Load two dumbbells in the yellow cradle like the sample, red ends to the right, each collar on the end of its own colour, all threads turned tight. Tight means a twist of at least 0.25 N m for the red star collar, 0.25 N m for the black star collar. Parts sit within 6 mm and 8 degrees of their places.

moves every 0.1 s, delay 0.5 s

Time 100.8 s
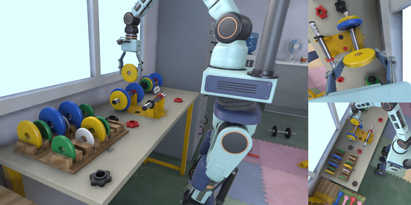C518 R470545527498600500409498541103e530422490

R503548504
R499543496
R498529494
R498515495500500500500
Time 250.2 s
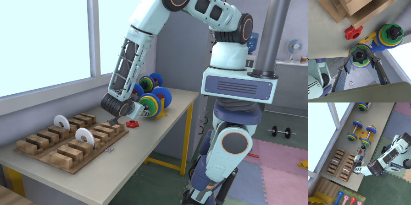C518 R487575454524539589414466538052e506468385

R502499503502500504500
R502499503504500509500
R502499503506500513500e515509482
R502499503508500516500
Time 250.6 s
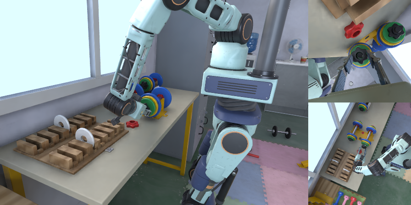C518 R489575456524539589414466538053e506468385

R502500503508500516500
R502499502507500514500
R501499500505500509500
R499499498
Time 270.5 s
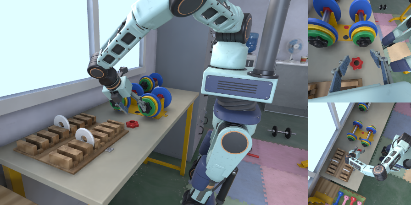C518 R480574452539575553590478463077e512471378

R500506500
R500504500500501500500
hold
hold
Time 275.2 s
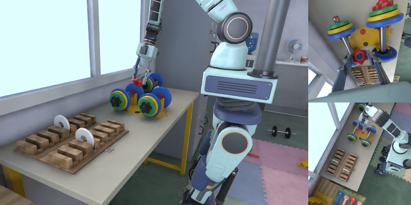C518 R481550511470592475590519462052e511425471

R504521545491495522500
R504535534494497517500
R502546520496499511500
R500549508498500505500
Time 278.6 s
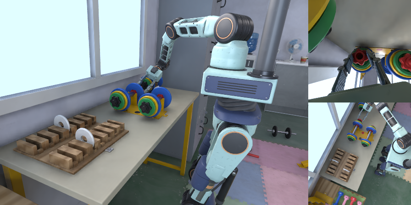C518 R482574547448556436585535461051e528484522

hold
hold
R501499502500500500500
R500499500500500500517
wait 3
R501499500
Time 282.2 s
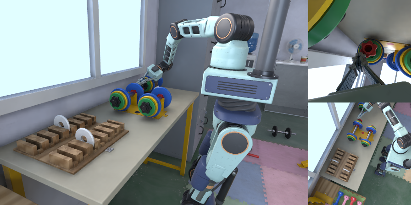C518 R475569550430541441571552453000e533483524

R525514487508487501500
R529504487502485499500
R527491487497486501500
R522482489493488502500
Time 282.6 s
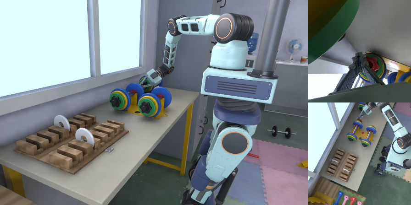C518 R475581549427550454566567467000e530481523

R517475491490491503500
R511470493488495504500
R500468498487501505500
R488470503487505505500
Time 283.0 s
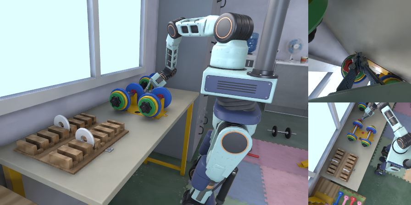C518 R486583544436552444570570484000e532484524

R477476508490509504500
R472485511494512502500e498495499
R470498512498514500500e494495498
R472512512502513498500e492496496
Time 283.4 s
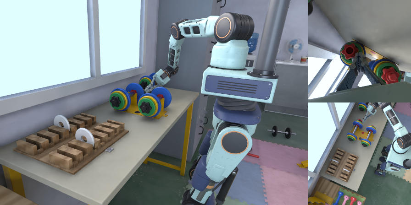C518 R491572542437538432567570478000e537485526

R477520509507511496500e487493494
R482524505510508495500
R492528501512504494500
R503531497512500493500
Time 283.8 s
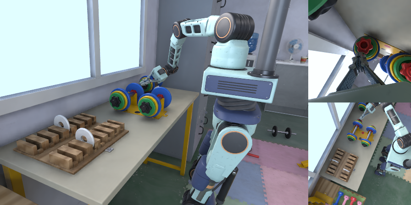C518 R480565546426530440560570461000e537483526

R515530492511495493500
R523523489509490495500
R527513488505487497500
R529504486501486498500
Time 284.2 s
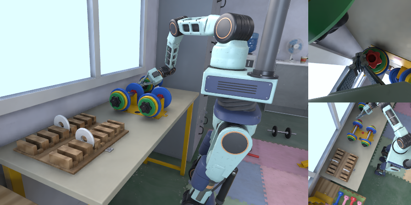C518 R472574549421541454559571462000e531480524

R528491486496486500500
R522481488493488503500
R516475491489492504500
R511470494487496504500e510507506
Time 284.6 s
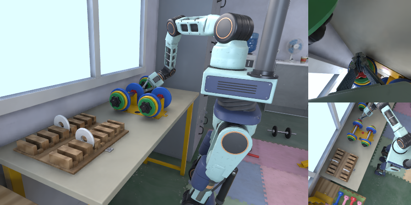C518 R479584546430553451568570479000e530481523

R499468499487500505500
R489471502489504505500
R489482502493504503500
hold
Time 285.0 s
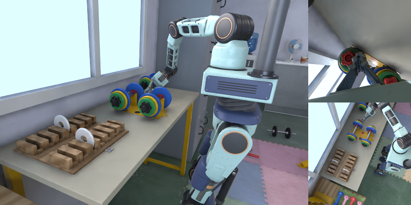C518 R489578541438546436569570484000e533484525

hold
hold
hold
R488496506497506501500
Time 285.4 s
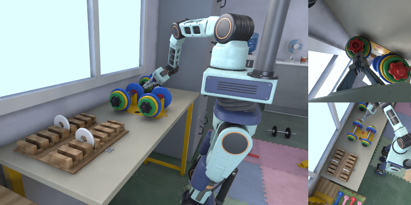C518 R487567541434532432565571471000e536484526

R475492512496511501500
R471499514499513499500
R471512512503513497500
R477520508507511496500
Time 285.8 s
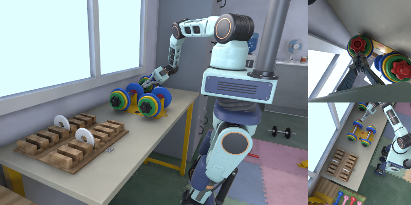C518 R487567541434532432564571471000e536484526

R483524505510508495500e484491491
R493528500512504494500
R503530496512499493500
R515530492511494493500
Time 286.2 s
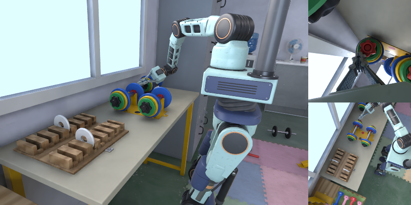C518 R477567547424531444559570459000e535482526

R522523489508490495500
R527512488505487497500
R529502487501486499500
R527490486496487501500
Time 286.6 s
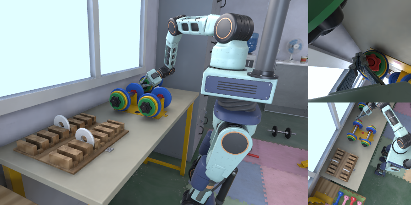C518 R472578548423546455562571466000e530480522

R521481488492489502500
R515474492489492503500e508508505
R510470495488496504500
R498468499488501505500
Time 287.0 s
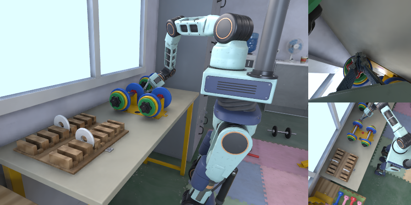C518 R482585544434553447570570483000e530482523

R486471503488506505500
R476478508491510504500
R471487511494512502500
R470500512499513500500
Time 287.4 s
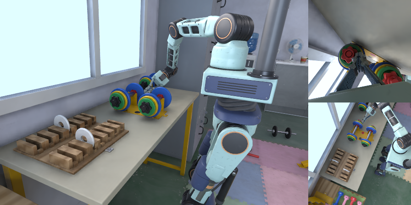C518 R490575540439541433568570481000e533484525

R472512511503513498500
R477521508507511496500e487493493
R483526505510508494500e484492491
R494530500512503493500e485495492
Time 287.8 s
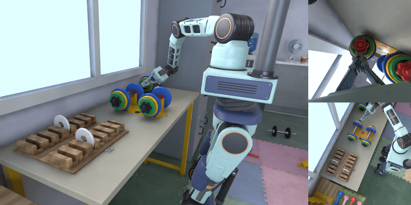C518 R482565543428529437561570463000e536482526

R505530496512499494500e487497492
R516530492511494494500
R524523489508490495500
R527511488504487496500
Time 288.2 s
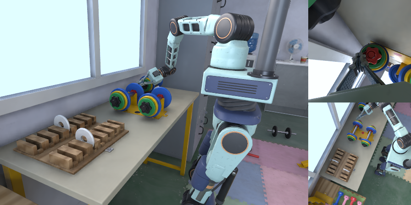C518 R472572547421538451559570460000e531480523

R529502486501486499500
R527490486497486504500
R522480489494488508500
R515474493491492510500
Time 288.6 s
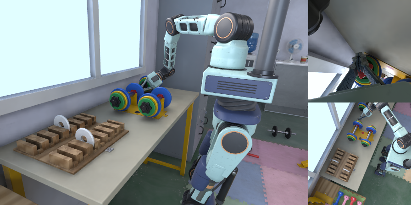C518 R476583545428551453566571475000e527480521

R507470496489496511500
R495471501489502512500
R485475505491506512500
R481482507494508510500e514501506
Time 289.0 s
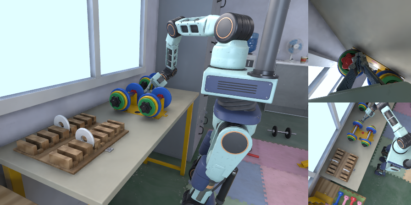C518 R487581540436547439567573486000e531483524

R483488506497508507500
R495492501499504502500
R508494495501498499500
R515500494505499500500
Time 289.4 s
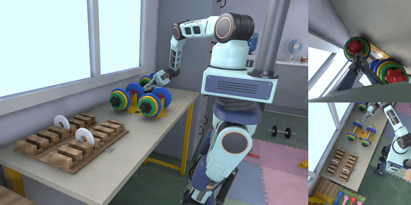C518 R487569540429526434554580474000e538486527

R515508495509503502526
R512512496511505503500
R510512497510504503540
R506508498506502501540
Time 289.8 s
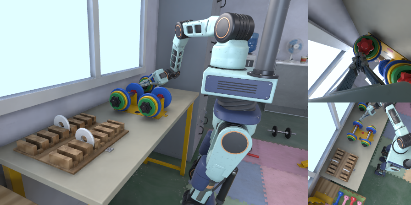C518 R484565541425521438548582470000e541483528

R502503499502501500540
R500500500501500500529
hold
hold
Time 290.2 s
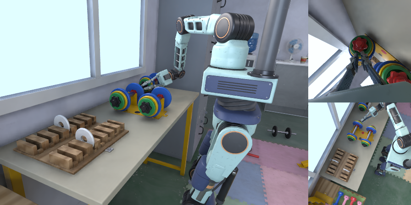C518 R490569539420527446543588480025e542478528

hold
hold
hold
hold
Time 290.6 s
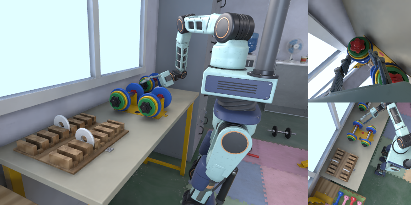C518 R490570539420528447543588481068e543477528

R495502503498500496500
R489505505497500493500
R484509507496501491500
R482511509496501491500
R484511508
R488509505
R494505503500501500500
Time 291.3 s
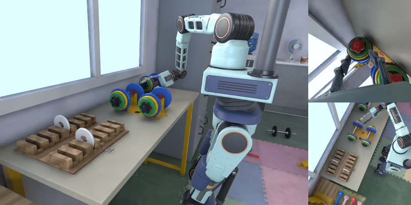C518 R489570539421530446546586480068e541477527

hold
hold
R500500500500500500467
hold
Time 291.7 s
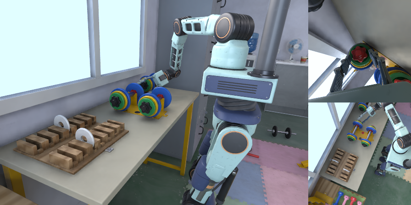C518 R482574543424535445554581476068e538482527

hold
hold
hold
hold
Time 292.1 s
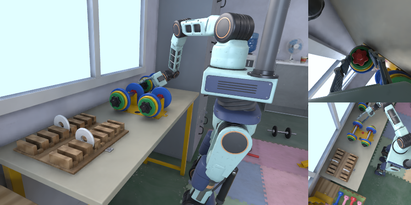C518 R481575543424535445554580475067e538483527

R500500500500500499500
R500500500499500496500
R500500500497500493500
R500500500496500489500
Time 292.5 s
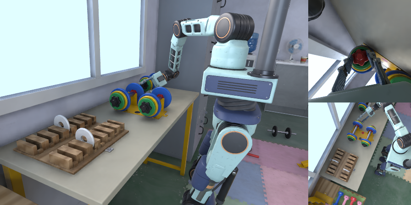C518 R481575543424535445554580475051e538483527

R500499500495500487500
R500499500494500486500
R500499501494499486500
R500499501494499486500
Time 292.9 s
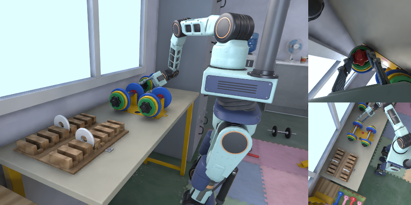C518 R481575543426537445558577474051e537482526

R500499501494500486500e488502494
R500499501494500486500
R500500500494500485500
R501500500494500486500
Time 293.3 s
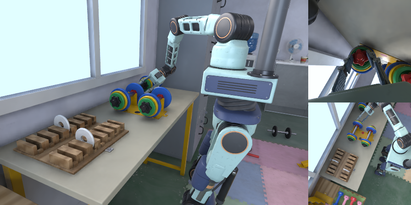C518 R480575543434546441572561467051e532480524

R501501500495500489500
R502501500497500493500
hold
hold
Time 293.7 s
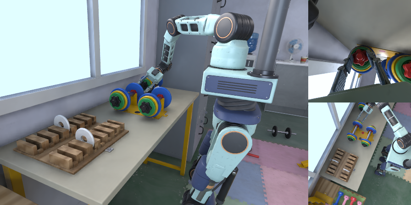C518 R480574543443553437582544463051e528480522

hold
hold
R502501499499499497519
hold
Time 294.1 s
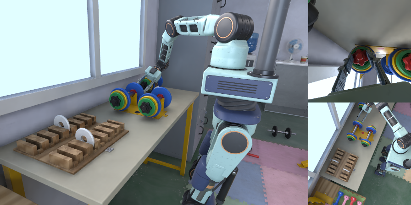C518 R480574543447555435585536462051e527482521

hold
R499500500
hold
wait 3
R504496502
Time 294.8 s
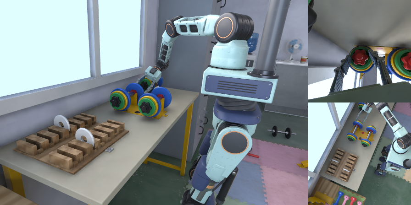C518 R480575543449555434586534462070e527482521

R508489505501500500507
R512478508504500498500
R514468509508499496516
R514460509513497494500
R513458508515496492518e486445474
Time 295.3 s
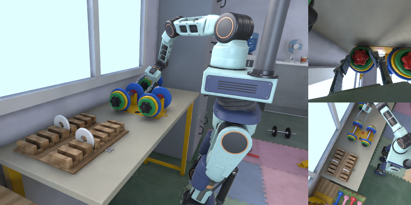C518 R481574544449555434586534462070e527482521

R511458506516496491500e484449469
R510461506515496492500
R508471504510497494500
R505484503505498496500
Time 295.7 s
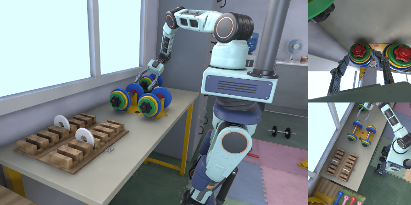C518 R486561547453566441588533467087e526465518

R502493502503499498500
R501497501
R500498500
hold
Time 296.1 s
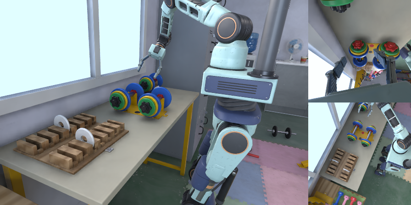C518 R491545549463581454593529478100e521446506

hold
hold
hold
hold
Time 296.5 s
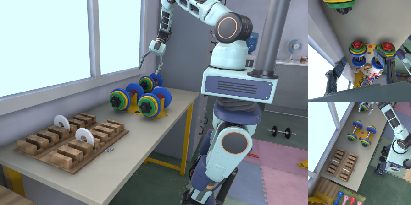C518 R492543550465583456594528479100e521444504

hold
hold
hold
hold
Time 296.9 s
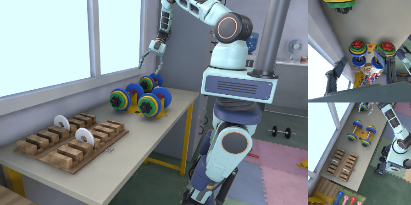C518 R491543550465583456594528479100e521444504

hold
hold
hold
hold
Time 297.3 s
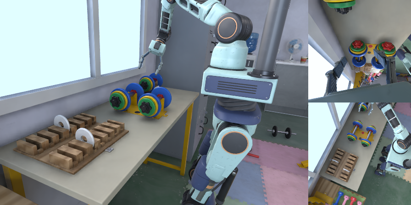C518 R491543550465583456594528479100e521444504

done
